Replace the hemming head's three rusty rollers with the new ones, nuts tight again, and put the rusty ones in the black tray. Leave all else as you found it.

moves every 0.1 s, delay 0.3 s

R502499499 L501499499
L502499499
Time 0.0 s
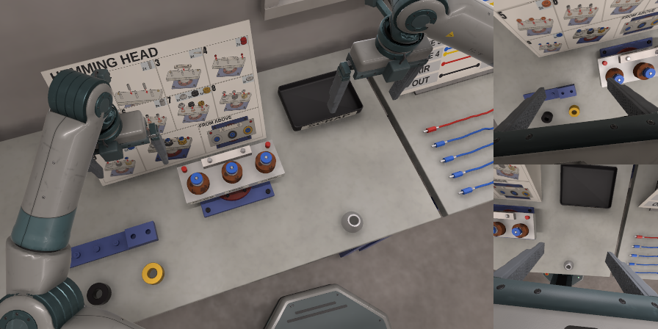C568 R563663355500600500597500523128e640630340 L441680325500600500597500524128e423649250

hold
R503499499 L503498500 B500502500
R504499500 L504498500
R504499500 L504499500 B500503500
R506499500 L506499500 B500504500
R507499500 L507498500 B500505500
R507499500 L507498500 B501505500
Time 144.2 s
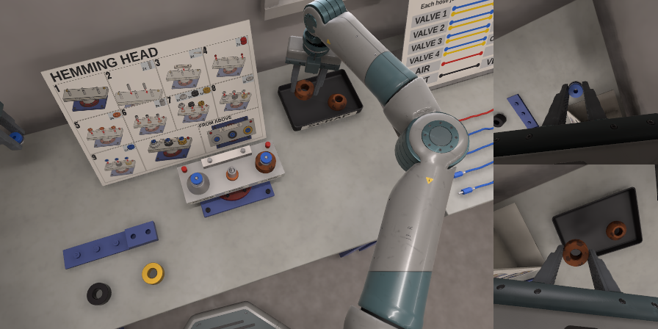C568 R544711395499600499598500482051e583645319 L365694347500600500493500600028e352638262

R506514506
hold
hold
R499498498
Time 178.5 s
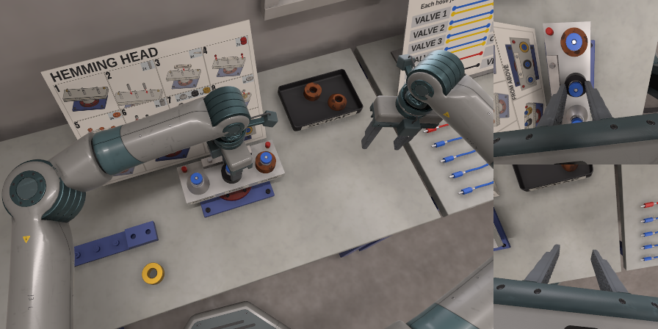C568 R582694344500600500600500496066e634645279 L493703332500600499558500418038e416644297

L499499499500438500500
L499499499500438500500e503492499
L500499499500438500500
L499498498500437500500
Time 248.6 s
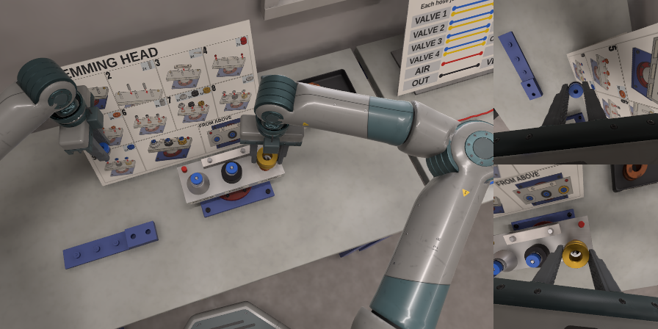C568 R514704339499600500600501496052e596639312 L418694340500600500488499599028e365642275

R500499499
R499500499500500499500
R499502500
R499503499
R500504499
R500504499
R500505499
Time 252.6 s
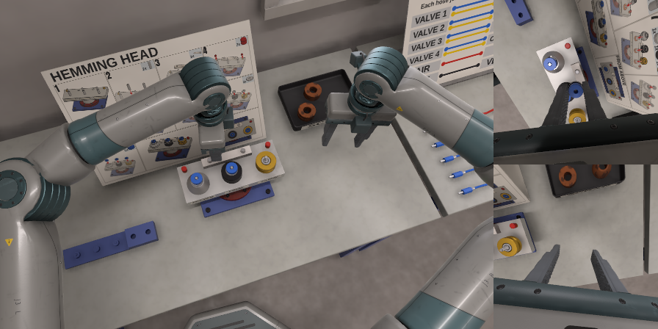C568 R561694346499600500600501496066e624642291 L487693339500600499490501600028e415638296

R516500501 L535511498501501499500
R506499500 L520512498
hold
L502503499
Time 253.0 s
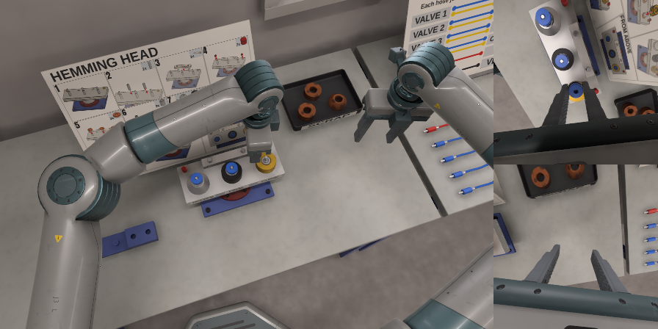C568 R579694349499600500600501496066e631645283 L509695339500600499491501600028e436639296

hold
hold
L499499498
hold
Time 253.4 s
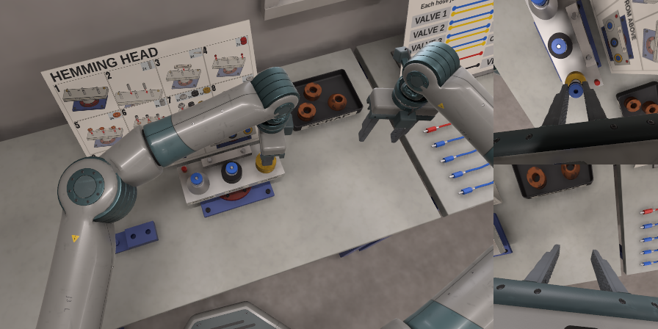C568 R581694349500600500600500496066e631645283 L514699339500600500492500600028e440641296

hold
hold
hold
L499499498500500501500
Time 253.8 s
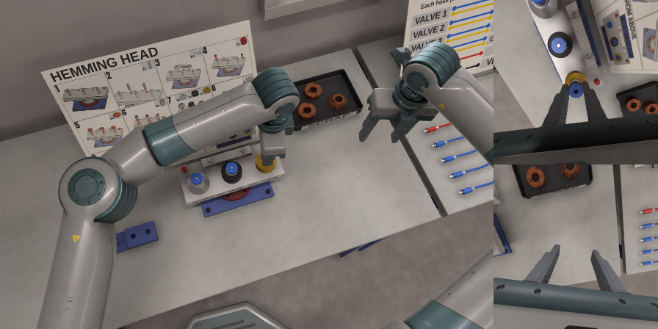C568 R581694349500600500600500496066e632645283 L514699339500600500492500600028e440641297

L499500498
L499501498
L498503498
L498505498
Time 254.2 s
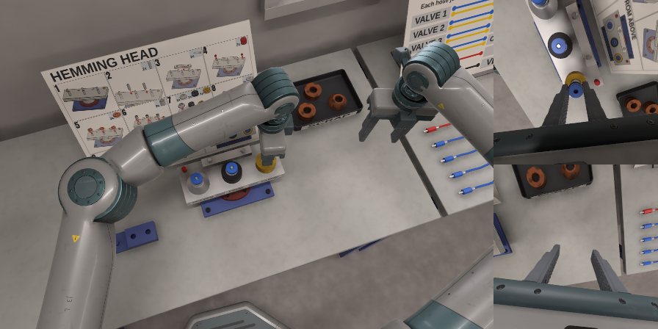C568 R581694349500600500600500496066e631645283 L514699339500600500492500600028e441641296

L499506499
L499506499
L499507498
L499506498
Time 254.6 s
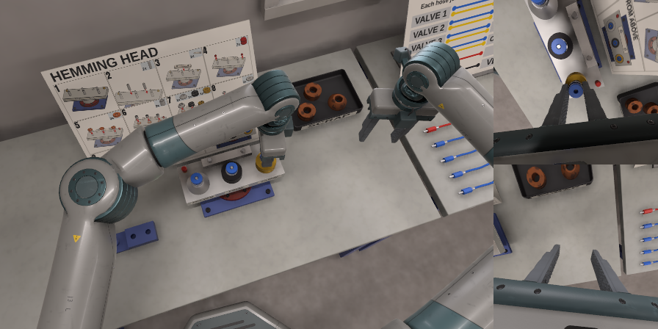C568 R581694349500600500600500496066e631645283 L514700339500600500492500600028e440642297

L499506498
L499506498
L499506499
hold
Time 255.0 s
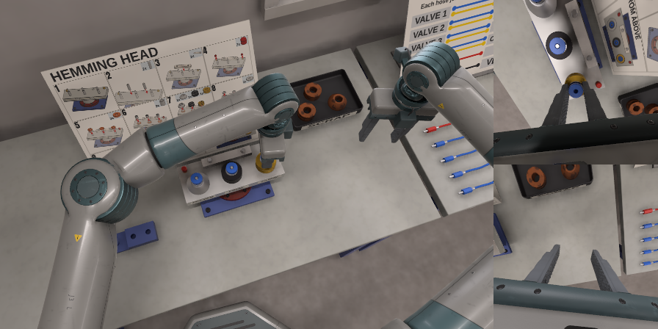C568 R581694349500600500600500496066e631645283 L514703339500600500492500600028e440643297

hold
L499500498
hold
hold
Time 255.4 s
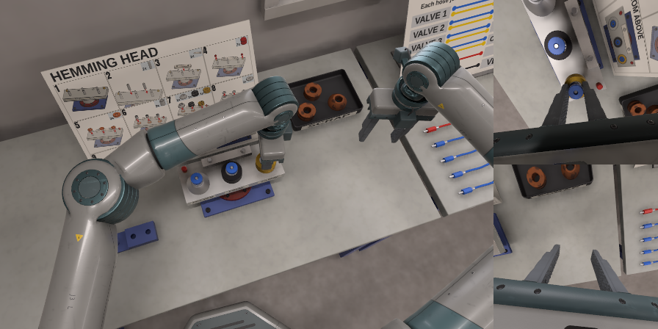C568 R581694349500600500600500496066e631645283 L514705339500600500492500600028e440645297

L499500498500500500514
L499500498500500500510
hold
L499495499
L499491499
L500490499
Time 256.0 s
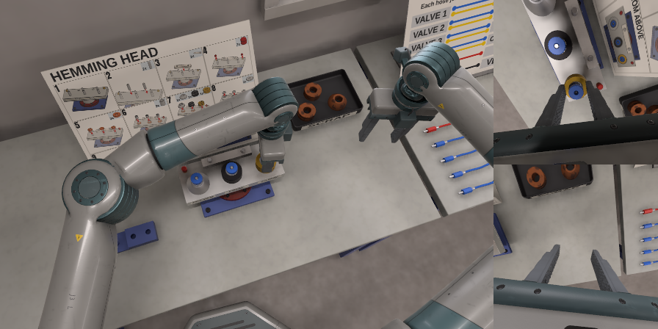C568 R581694349500600500600500496066e631645283 L514706339500600500492500600041e440645297

L500492498
hold
hold
L499499499500500499484
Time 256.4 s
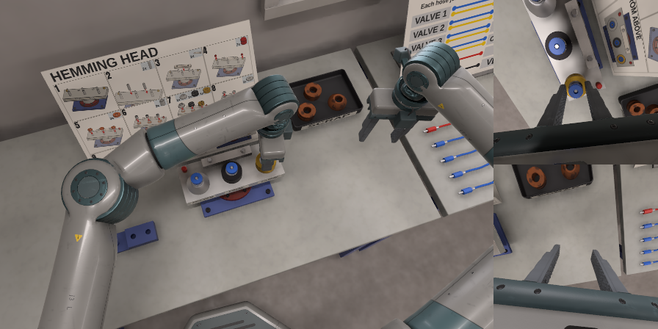C568 R581694349500600500600500496066e631645283 L514703339500600500492500600038e440644297

hold
hold
hold
hold
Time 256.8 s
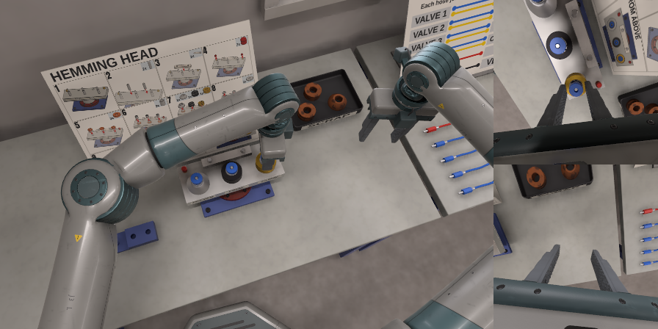C568 R581694349500600500600500496066e631645283 L514703339500600500492500600038e440644297

hold
hold
L499499498500506500494
L499499498500515500500e505499500
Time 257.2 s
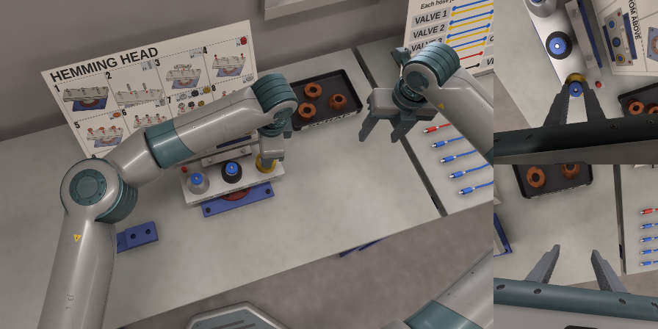C568 R581694349500600500600500496066e631645283 L514703339500600500492500600027e440644297

L499500498500531500500
L499500498500547500500
L499500498500558500500
L499500498500563500500e503504500
L499500498500564500500
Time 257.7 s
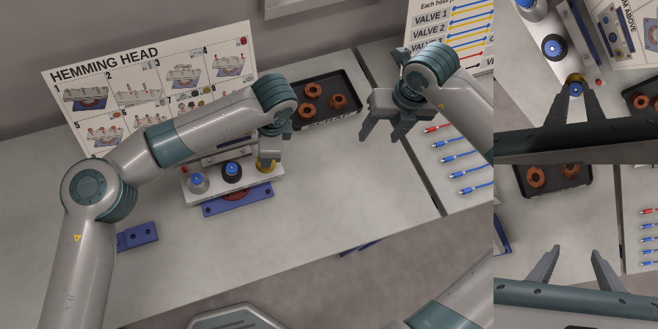C568 R581694349500600500600500496066e631645283 L514703339500600500509500600026e440643297

L499500498500564500500
L499500498500564500500
L499500498500564500500e503504500
L499500498500564500500
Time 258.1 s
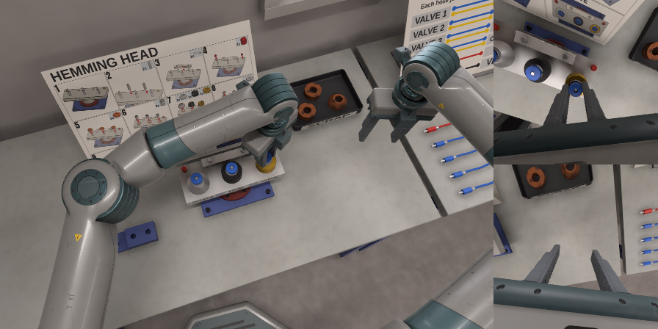C568 R581694349500600500600500496066e631645283 L514703339500600500574500568026e440644297

L499500498500564500500
L499500498500564500500
L499500498500564500500e503503500
L499500498500564500500
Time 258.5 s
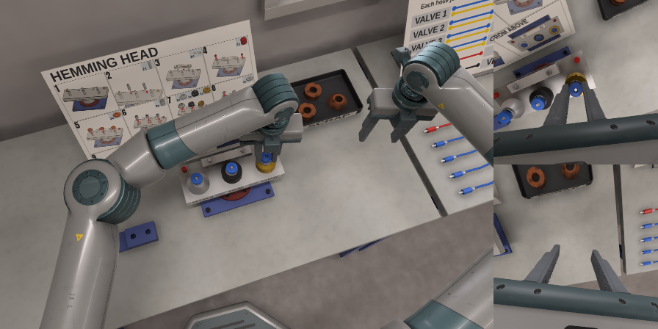C568 R581694349500600500600500496066e631645283 L514703339500600500600500495026e440646297

L499500498500564500500
L499500498499564500500
L498500498499564500500e503503500
L498500498499564500500
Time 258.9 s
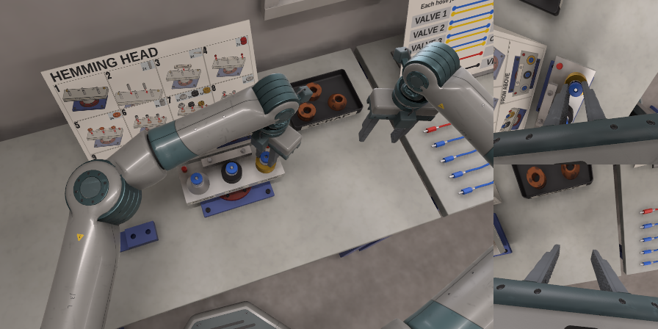C568 R581694349500600500600500496066e631645283 L514703339500600500567501426026e440647297

L498500498500564500500
L498500498500564500500
L498500498499564500500e504502500
L498500498499564500500
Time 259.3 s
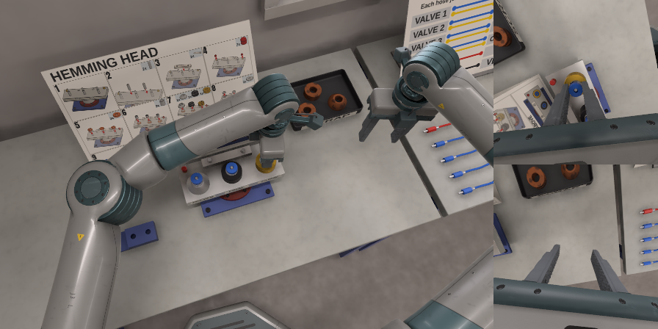C568 R581694349500600500600500496066e631645283 L514703339500600500494500400026e440647297

L499500498500564500500
L499500498500564500500
L499500498500564500500e503501500
L499500498500564500500
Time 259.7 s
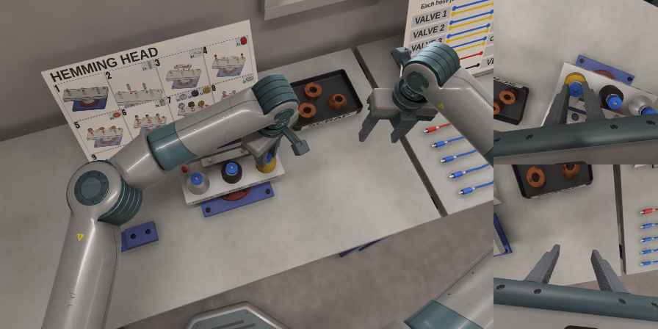C568 R581694349500600500600500496066e631645283 L514703339500600500424500434026e440648298

L499500498500564500500
L499500498500564500500
L499500498500562500500e504500500
L499500498500546500500
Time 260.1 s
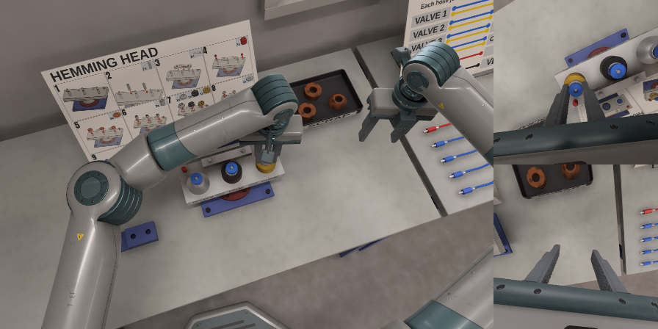C568 R581694349500600500600500496066e631645283 L514703339500600500400500508026e440649298

L499500498500525500500
hold
hold
hold
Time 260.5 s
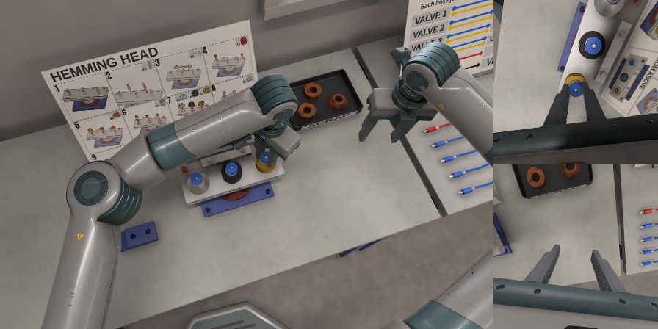C568 R581694349500600500600500496066e631646283 L514703339500600500431500572026e440649298

L499500498500492500514
L499500498500482500512
L499499499500464500500
L499498499500450500500
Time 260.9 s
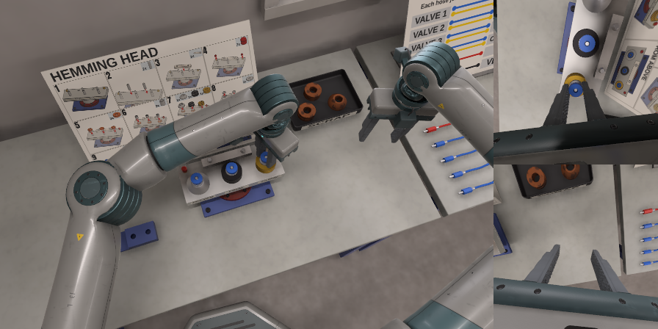C568 R581694349500600500600500496066e631646283 L514703339500600500437500578026e440649298

L499499499500441500500
L500499498500439500500e505500500
L499499498500438500500
L499498499500438500500e502497499
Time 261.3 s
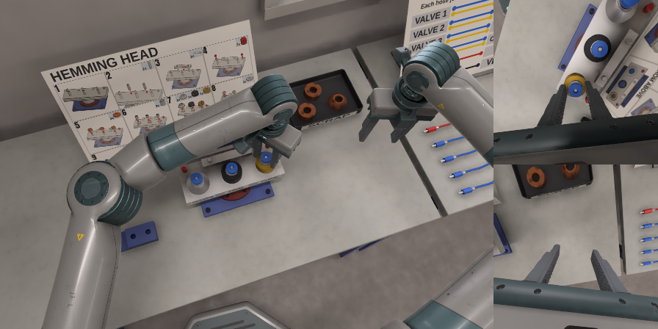C568 R581694349500600500600500496066e631646283 L514703339500600500413500550038e440649298

L499499499500438500500
L499499499500438500500
L499499498500438500500e504497500
L499499498500437500500
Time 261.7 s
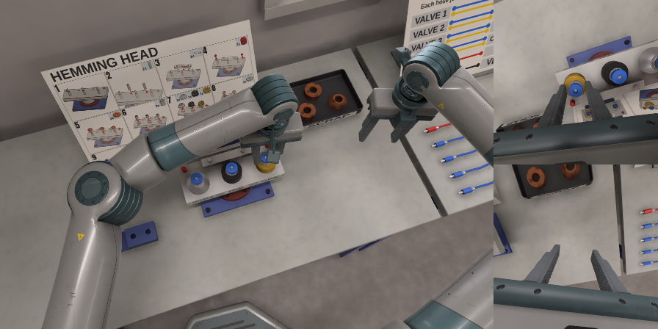C568 R581694349500600500600500496066e631645283 L514703339500600500403500476038e440649298

L499498499500437500500
L499498499500438500500
L499498499500438500500
L499499498500438501500e504498499
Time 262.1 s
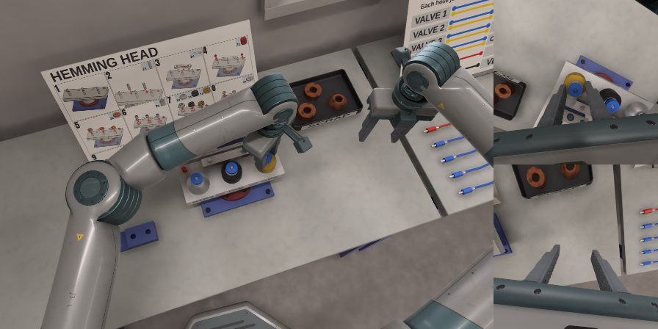C568 R581694349500600500600500496066e631645283 L514703339500600500456500410038e440648298

L499499498500438501500
L499499498500438500500
L500499498500438500500
L499499499500437500500e503498499
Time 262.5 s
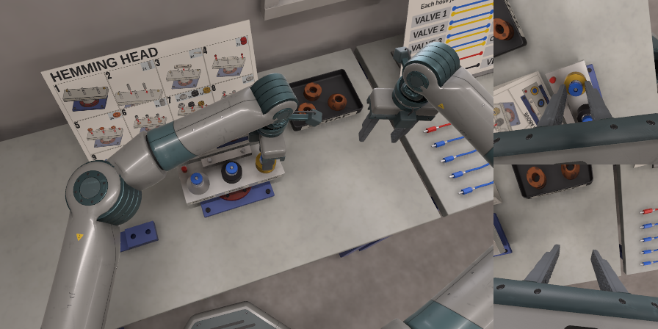C568 R581694349500600500600500496066e631645283 L514703339500600500522500402038e440648298

L499499499500438500500
L499498499501438500500
L499499498501438500500e503498500
L499499498500437500500
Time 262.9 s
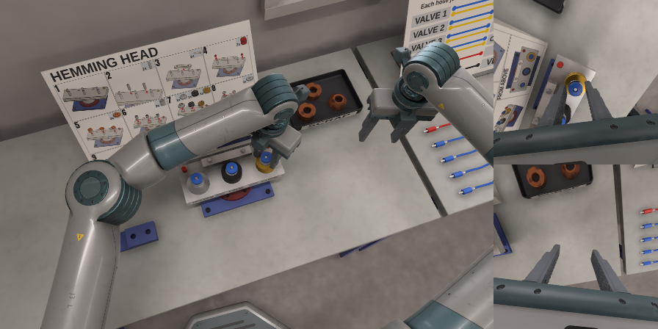C568 R581694349500600500600500496066e631645283 L514703339500600500589500454038e440646297

L499499498500437500500
L499499499500438499500e503497500
L500499499500438500500
L499498499500441500500
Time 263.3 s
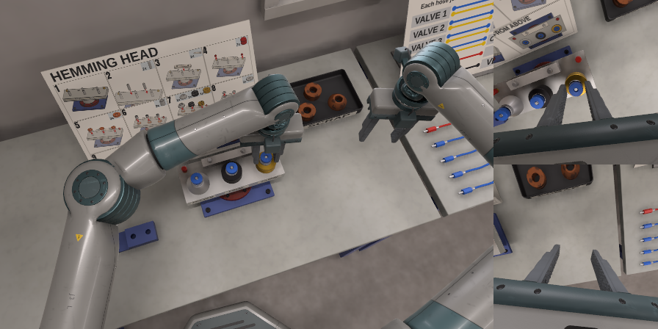C568 R581694349500600500600500496066e631645283 L514703339499600500598501519038e440646297

L499498498500454500500
L499498498501473500484
L499499499501507500500
L499499499500538500500e502501499
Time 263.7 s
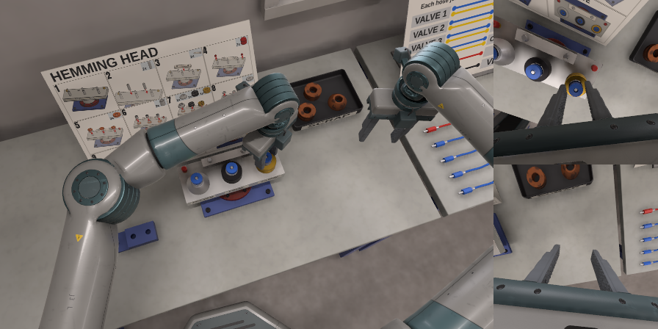C568 R581694349500600500600500496066e631645283 L514703339500600499551501586038e440644297

L499499498500558500500
L499499498500564500500
L499499498500565500494
L499499498500565500500e502504500
